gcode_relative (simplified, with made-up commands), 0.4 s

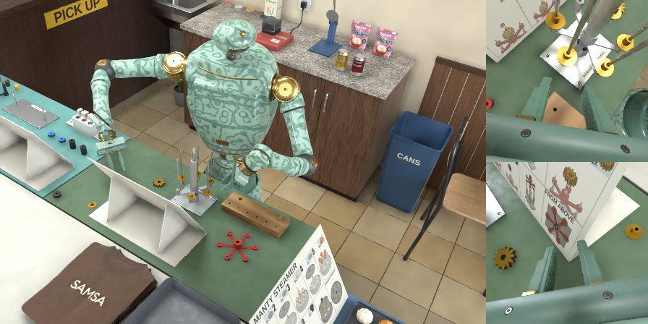R 511 -316 102, 47 51 -72, 73 -68 0, 28. L 474 114 122, 12 -60 -79, -97 -23 3, 41. Base. Camera 1769 511 1356, -75 -19 -63, -29 95 6

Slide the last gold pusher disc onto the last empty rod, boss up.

T1 G91 G1 X70.5 Y-45.1 Z-22.4 A0.2 B0.3 C-7.9 S29.5
T2 G91 G1 X76.0 Y50.4 Z-29.9 A7.8 B2.9 C13.1 S48.5
